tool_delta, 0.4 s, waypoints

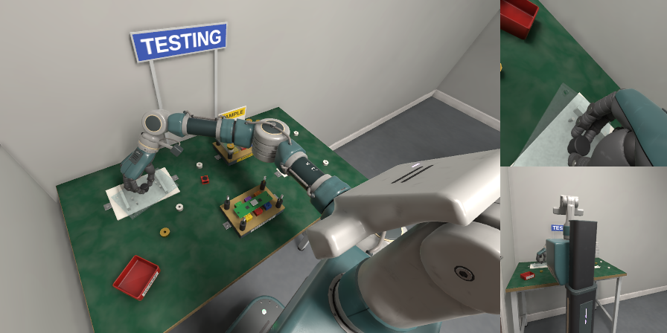R -268 628 435, 0 100 0, -65 0 -76, 16, tips 15 30 124, 24 60 125, 6 62 125, -10 40 61, -21 39 56. Base. Camera 1460, 9 75 66, 99 -12 0

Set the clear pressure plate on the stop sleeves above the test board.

R536475451500500506485t501513496i499493497m500494498r500500497l500501497 B500500500
